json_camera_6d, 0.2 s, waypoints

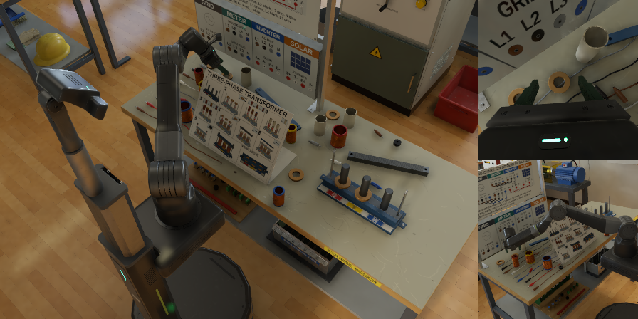R -73 -423 2125, 56 38 73, 32 72 -62, 80. Base. Camera 1437, -5 -63 -77
{"arm": {"position": [-0.073, -0.423, 2.125], "rotation": [0.760, -0.584, -0.284, 0.321, 0.718, -0.618], "gripper": 0.080}, "base": [0.000, 0.000, 0.000]}

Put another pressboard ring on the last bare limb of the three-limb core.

{"arm": {"position": [-0.062, -0.403, 2.154], "rotation": [0.760, -0.584, -0.284, 0.321, 0.718, -0.618], "gripper": 0.080}, "base": [0.000, 0.000, 0.000]}
